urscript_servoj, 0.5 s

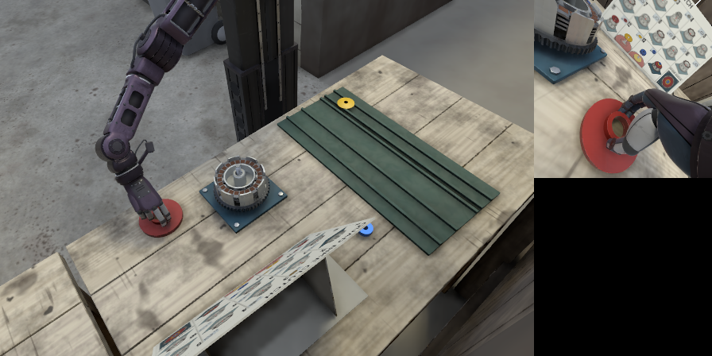R joints -16 52 29 41 97 -54 -78, 244 -617 23, 0 0 -100, 100 0 0, 42, tips 13 12 104, 20 66 105, 5 67 105, -8 34 53, -17 33 47. Torso joints 862. Base. Camera 842 -694 792, -51 36 -78, 63 78 -5
servoj([-0.2792, 0.9015, 0.5110, 0.7150, 1.7001, -0.9447, -1.3591])
rq_move(122)
set_thumb([0.013, 0.012, 0.104])
set_index([0.020, 0.066, 0.105])
set_middle([0.005, 0.067, 0.105])
set_ring([-0.008, 0.034, 0.053])
set_little([-0.017, 0.033, 0.047])
set_torso([0.862])
set_base([0.000, 0.000, 0.0000])

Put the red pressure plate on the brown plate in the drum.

servoj([-0.3770, 0.9144, 0.5540, 0.8319, 1.7020, -0.9413, -1.2712])
rq_move(169)
set_thumb([0.014, 0.034, 0.099])
set_index([0.019, 0.055, 0.103])
set_middle([0.005, 0.055, 0.102])
set_ring([-0.008, 0.034, 0.048])
set_little([-0.018, 0.034, 0.043])
set_base([0.000, 0.000, 0.0004])
